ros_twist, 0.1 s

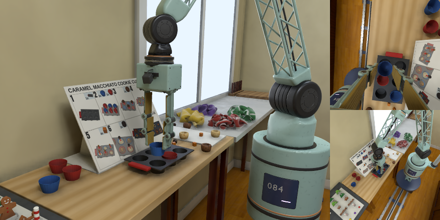R 481 -334 110, 0 0 -100, -3 -100 0, 53. Base. Camera 1216 133 397, -84 -50 -21, -52 85 2

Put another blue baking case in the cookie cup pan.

twist: {linear: {x: 0.000, y: 0.000, z: -0.054}, angular: {x: 0.00, y: 0.00, z: 0.00}}
gripper: {position: 0.049}
cmd_vel: {linear: {x: 0.000, y: 0.000}, angular: {z: 0.00}}
